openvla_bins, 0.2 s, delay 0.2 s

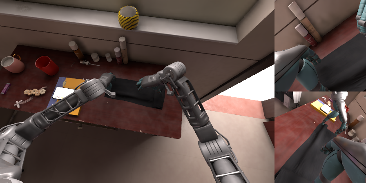R 67 -6 683, 10 38 92, -98 -14 17, 96, tips 15 -12 123, 21 106 124, 4 106 125, -13 107 122. L -152 -32 711, 0 35 94, -17 92 -35, 81, tips 15 1 125, 21 -95 126, 4 -95 125, -12 -96 122. Camera 1450, 0 -36 -93

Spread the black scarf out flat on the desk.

128 128 128 128 128 128 255 128 128 128 128 128 128 128 128 128 128 128 128 128 130 133 128 128 128 217 128 128 128 128 128 128 128 128 128 128 128 128
